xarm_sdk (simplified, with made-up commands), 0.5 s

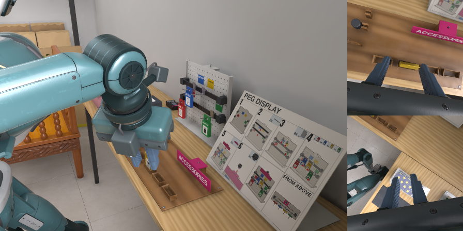R 306 -354 308, 25 34 -91, 79 -61 -1, 22. L 425 74 126, 49 4 -87, 8 -100 0, 59. Base. Camera 196 -765 574, 34 85 -39, 93 -37 0
right.set_servo_cartesian([306.4, -354.1, 307.6, -179.2, -24.6, 51.7])
right.set_gripper_position(171)
left.set_servo_cartesian([425.1, 74.4, 126.4, 179.8, -29.4, 4.6])
left.set_gripper_position(454)
base.move(0.0, 0.0, 0.0)

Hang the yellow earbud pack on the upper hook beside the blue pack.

right.set_servo_cartesian([306.2, -353.8, 307.7, -179.2, -24.6, 51.7])
left.set_servo_cartesian([407.2, 54.1, 92.8, 179.8, -29.4, 4.6])
left.set_gripper_position(508)
base.move(-0.1, 0.2, 0.0)
